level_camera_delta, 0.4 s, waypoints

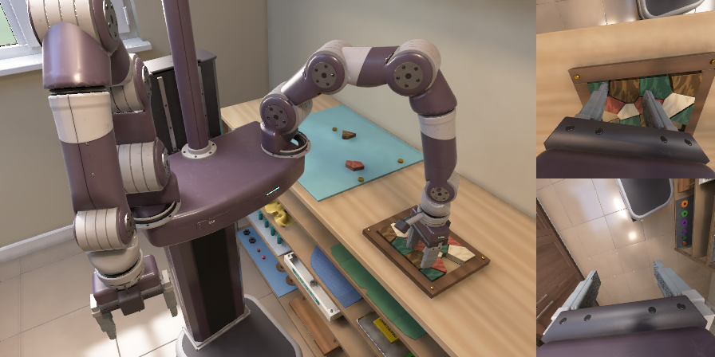R -234 578 366, 0 100 0, 92 0 39, 94. L 374 735 639, 0 100 0, -20 0 98, 61. Base. Camera 1645, -1 60 80, 100 2 0

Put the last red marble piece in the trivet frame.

R499500500500500500500 L489469569500507500500 B500500500
